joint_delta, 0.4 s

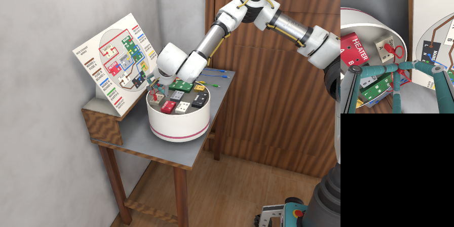R joints 131 12 -118 95 84 -94 127, 739 -104 959, 41 -53 -74, 48 -56 67, 5, tips 0 -6 197, 9 5 198, -10 4 198. Torso joints 198. Base. Camera 351 764 1553, 29 -73 -61, -94 -32 -7

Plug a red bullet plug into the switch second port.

R495496496494495501503504t500503500i476496491m524496491 B500500500
